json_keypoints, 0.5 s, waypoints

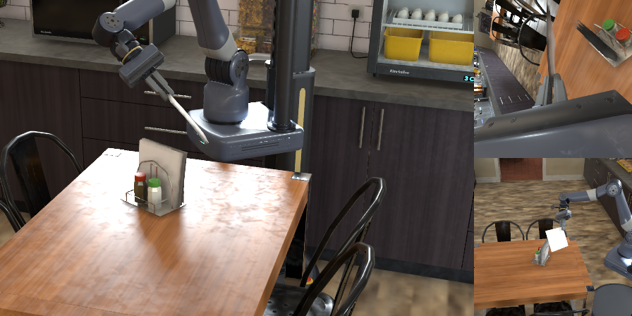R 397 376 235, -47 63 -62, 84 9 -54, 7. Camera 1037 2112 846, -40 -83 -39, -91 42 3
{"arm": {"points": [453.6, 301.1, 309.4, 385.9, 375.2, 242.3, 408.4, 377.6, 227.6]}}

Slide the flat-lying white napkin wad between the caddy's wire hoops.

{"arm": {"points": [480.1, 333.4, 346.1, 434.1, 383.9, 246.5, 458.1, 392.8, 243.3]}}
